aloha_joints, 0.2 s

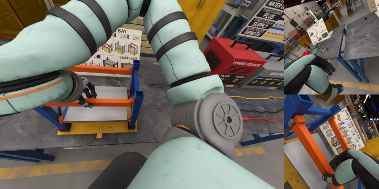R joints 124 51 -85 132 -130 136 -91, 362 -119 981, -21 -12 -97, 75 -65 -8, 11, tips 14 27 105, 17 52 106, 4 51 105. L joints -5 89 40 118 116 -88 54, 439 407 1015, 0 -12 -99, -100 3 0, 34, tips 13 -16 104, 18 -62 105, 3 -63 105. Torso joints 170. Base. Head -49 45. Camera 159 -60 1278, 30 -54 -79, -74 -65 17
[-0.083, 1.551, 0.704, 2.060, 2.017, -1.544, 0.944, 0.42, 0.013, -0.016, 0.104, 0.018, -0.062, 0.105, 0.003, -0.063, 0.105, 2.158, 0.882, -1.486, 2.304, -2.274, 2.373, -1.594, 0.14, 0.014, 0.027, 0.105, 0.017, 0.052, 0.106, 0.004, 0.051, 0.105, 0.170, 0.000, 0.000, 0.000, -0.860, 0.777]

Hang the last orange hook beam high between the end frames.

[-0.084, 1.551, 0.705, 2.061, 2.017, -1.545, 0.944, 0.41, 0.013, -0.017, 0.104, 0.018, -0.062, 0.105, 0.003, -0.062, 0.105, 2.149, 0.888, -1.479, 2.309, -2.273, 2.367, -1.589, 0.00, 0.013, 0.038, 0.101, 0.017, 0.044, 0.103, 0.004, 0.047, 0.103, 0.171, 0.000, 0.000, 0.000, -0.860, 0.777]
